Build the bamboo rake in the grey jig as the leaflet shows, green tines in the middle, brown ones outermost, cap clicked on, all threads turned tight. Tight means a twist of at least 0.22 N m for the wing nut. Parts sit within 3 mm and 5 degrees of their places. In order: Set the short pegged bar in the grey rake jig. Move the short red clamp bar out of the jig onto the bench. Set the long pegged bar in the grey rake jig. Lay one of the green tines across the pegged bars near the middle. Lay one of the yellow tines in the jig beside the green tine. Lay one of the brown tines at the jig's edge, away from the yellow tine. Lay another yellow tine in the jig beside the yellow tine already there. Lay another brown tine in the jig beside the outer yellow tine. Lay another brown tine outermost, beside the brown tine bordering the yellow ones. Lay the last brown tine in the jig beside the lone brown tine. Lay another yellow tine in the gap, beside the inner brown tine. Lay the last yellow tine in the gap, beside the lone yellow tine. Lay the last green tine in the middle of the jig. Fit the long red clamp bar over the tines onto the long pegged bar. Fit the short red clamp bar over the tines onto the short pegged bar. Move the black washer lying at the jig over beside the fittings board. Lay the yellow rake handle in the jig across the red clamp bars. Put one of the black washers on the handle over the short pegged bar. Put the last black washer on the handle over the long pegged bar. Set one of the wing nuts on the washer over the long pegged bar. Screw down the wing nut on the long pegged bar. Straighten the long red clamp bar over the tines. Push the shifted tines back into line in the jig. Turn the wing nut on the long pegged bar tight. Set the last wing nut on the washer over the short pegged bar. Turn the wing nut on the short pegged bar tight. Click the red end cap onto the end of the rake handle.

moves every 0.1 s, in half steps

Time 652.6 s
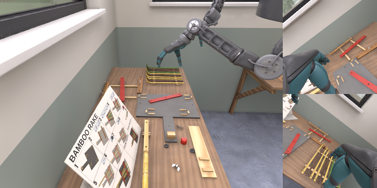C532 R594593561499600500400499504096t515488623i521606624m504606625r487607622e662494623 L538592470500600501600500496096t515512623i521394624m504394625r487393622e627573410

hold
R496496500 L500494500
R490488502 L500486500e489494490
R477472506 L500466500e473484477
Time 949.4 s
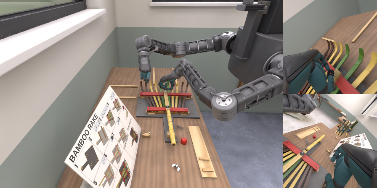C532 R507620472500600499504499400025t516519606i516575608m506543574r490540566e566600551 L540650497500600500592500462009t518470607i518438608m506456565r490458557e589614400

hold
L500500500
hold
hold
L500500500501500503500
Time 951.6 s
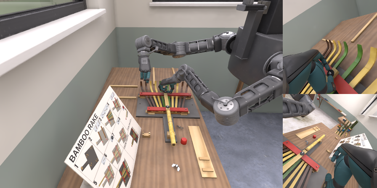C532 R507620472500600499504499400025t516519606i516575608m506543574r490540566e566600551 L539656497494600506592508462009t517470607i518437608m506456565r490458557e591618397

L500502500t500501500i500499500
Lt499504501i499497500
Lt499506501i499494500
Li499494500m500501504r500501504
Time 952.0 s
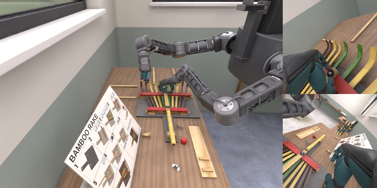C532 R507620472500600499504499400025t516519606i516575608m506543574r490540566e566600551 L539656497494600506592508462016t516475607i517433608m506456565r490458557e591618397

Lt500502499m500500506r500501505
Lm500500506r500501506
Lm500500505r500501505
hold
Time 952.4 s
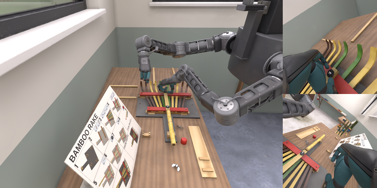C532 R507620472500600499504499400025t516519606i516575608m506543574r490540566e566600551 L539656497494600506592508462018t517476606i517430608m506457572r490460565e591618397

Lm500500502
hold
Lm500500501
L500492500
L500484500
L500480500
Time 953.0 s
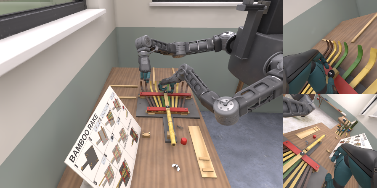C532 R507620472500600499504499400025t516519606i516575608m506543574r490540566e566600551 L539654497494600505592508462018t517476606i517430608m506457574r490460566e591618397

L500482500
L500488500
hold
hold
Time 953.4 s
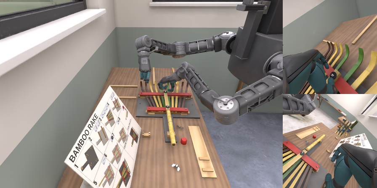C532 R507620472500600499504499400025t516519606i516575608m506543574r490540566e566600551 L539652497494600506592508462018t517476606i517430608m506457574r490460566e591617397

hold
R500496500 L500496500
R500486500e499482502 L500486500e497480501
R500472500e499466502 L499472502e497464501
R498456499e500454500 L497458501e499454502
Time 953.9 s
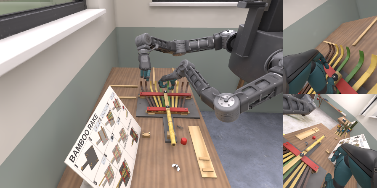C532 R507616472500600499504499400025t516519606i516575608m506543574r490540566e566597552 L539648497494600505592508462018t517476606i517430608m506457574r490460566e590613397

R500448500e499450497 L498448499e499452502
R500440500e499446497 L501440498e497448501
R500448500e498450499 L500448500e497450501
R500456500e500456500 L500456500e499456502
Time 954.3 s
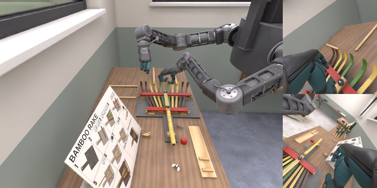C532 R507605472500600499504499400025t516519606i516575608m506543574r490540566e566586551 L539636497494600505592508462018t517476606i517430608m506457574r490460566e590603397

R502458501e500458500 L500458500e500458500
R500458500e500456500 L502458501e500458500
R500458500e500456500 L500458500e500458500
R500458500e500456500 L500456500e500456500
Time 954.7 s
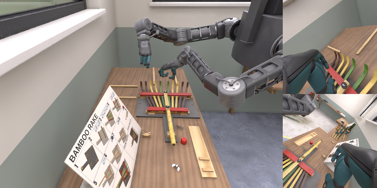C532 R507596472500600499504499400025t516519606i516575608m506543574r490540566e566577551 L539628497494600506592508462018t517476606i517430608m506457574r490460566e590594397

R500458500e500456500 L500458500e500456500
R500466500e500460500 L500466500e502460501
R500480500e502474501 L500480500e502472501
hold
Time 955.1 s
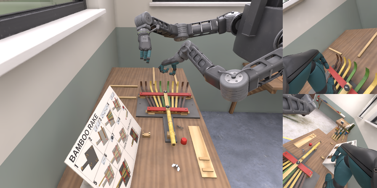C532 R507590472500600499504499400025t516519606i516575608m506543574r490540566e566570552 L539622497494600505592508462018t517476606i517430608m506457574r490460566e590586397

hold
hold
hold
hold
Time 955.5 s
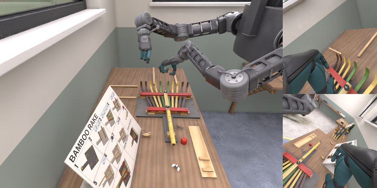C532 R507590472500600499504499400025t516519606i516575608m506543574r490540566e566570552 L539622497494600505592508462018t517476606i517430608m506457574r490460566e590586397

B500500495
B500500480
B500500462
B500500449
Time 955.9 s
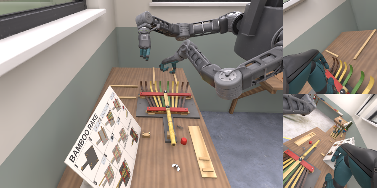C532 R507590483500600499497499400025t516519606i516575608m506543574r490540566e570570556 L541622506494600506589508455018t517476606i517430608m506457574r490460566e586586401

B500500448
B500500457
B500500476
hold
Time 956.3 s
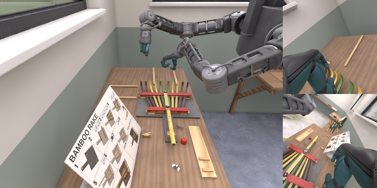C532 R508590500500600499487499401025t516519606i516575608m506543574r490540566e580570567 L544622519495600506584508446018t517476606i517430608m506457574r490460566e577586411

hold
hold
hold
hold
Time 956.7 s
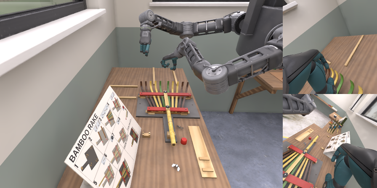C532 R508590499500600499487499401025t516519606i516575608m506543574r490540566e580570567 L544622518495600506584508447018t517476606i517430608m506457574r490460566e577586411

hold
L500500491502496501500t500498500i500501499
L501500480504492500500t501497500i501503499m500500499r500500499
L505500460507482499500t501496500i501504500m500500501r500500501
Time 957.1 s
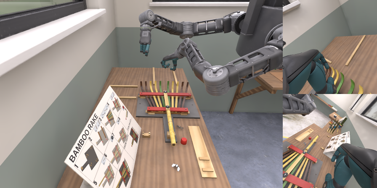C532 R508590499500600499487499401025t516519606i516575608m506543574r490540566e580570567 L544622516494599508586509450015t517474606i517432607m506457574r490460565e578587409

L506500440509474500500t500499500i500502500m500500499r499500500
L509500417513464502500t500498500i500502500m500500501r500500501
L512502398515456501500t500500499m500500499e535520419
L513502381520446501500t500499500m500500501e546520409
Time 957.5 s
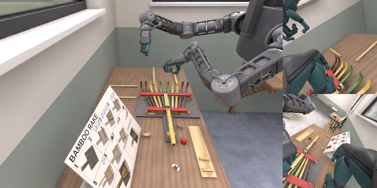C532 R508590499500600499487499401025t516519606i516575608m506543574r490540566e580570567 L546622498490598516596513477012t517472606i518434607m506457574r490460566e583591396

L513502370522442500500t500499500i500502500m500500499r500500499e555516405
L515502364522440500500t500501500i500500501m500500501r499500500
L515502364521440499500t500500501
L515502364522438500500i500499500
